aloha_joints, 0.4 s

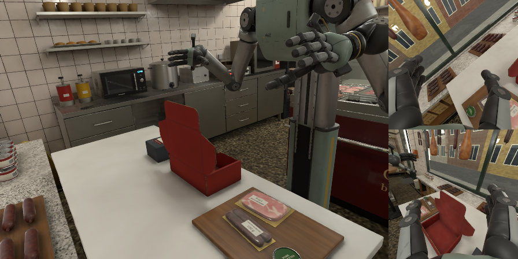R joints 1 22 15 135 -65 -5 136, 495 -103 1290, 58 81 -7, 81 -56 16, 126, tips 0 -75 145, 23 74 147, 0 74 147, -23 74 147. L joints -12 27 53 134 -65 -17 117, 506 432 1286, 97 -15 -21, -25 -78 -57, 116, tips 0 68 145, 23 -66 147, 0 -66 147, -23 -66 147. Torso joints 924. Base. Camera 886 822 1354, -37 -87 -33, -91 41 -8
[-0.211, 0.465, 0.924, 2.331, -1.139, -0.294, 2.050, 0.92, 0.000, 0.068, 0.145, 0.023, -0.066, 0.147, 0.000, -0.066, 0.147, -0.023, -0.066, 0.147, 0.022, 0.384, 0.259, 2.351, -1.143, -0.088, 2.366, 1.00, 0.000, -0.075, 0.145, 0.023, 0.074, 0.147, 0.000, 0.074, 0.147, -0.023, 0.074, 0.147, 0.924, 0.000, 0.000, 0.000]

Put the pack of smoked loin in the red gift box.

[-0.332, 0.487, 0.844, 2.406, -1.150, -0.433, 1.406, 0.86, 0.000, 0.064, 0.146, 0.023, -0.062, 0.147, 0.000, -0.062, 0.147, -0.023, -0.062, 0.147, 0.023, 0.384, 0.258, 2.350, -1.143, -0.089, 2.367, 1.00, 0.000, -0.075, 0.145, 0.023, 0.074, 0.147, 0.000, 0.074, 0.147, -0.023, 0.074, 0.147, 0.923, 0.000, 0.000, 0.000]
